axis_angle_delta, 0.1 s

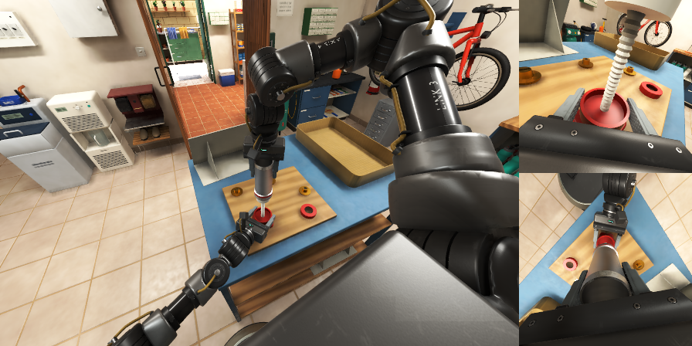R 467 -256 1123, 0 0 -100, 58 82 0, 58. L 472 -264 888, 49 -84 -25, -86 -50 0, 73. Base. Camera 121 -41 1506, 63 -36 -69, -50 -87 0

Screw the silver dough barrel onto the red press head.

right position: 0.0 0.0 -1.2; rotation: 0.58 0.81 0.05 0.1; gripper: 4.8
left position: 0.0 0.0 0.0; gripper: 6.3
base: 0.0 0.0 0.0
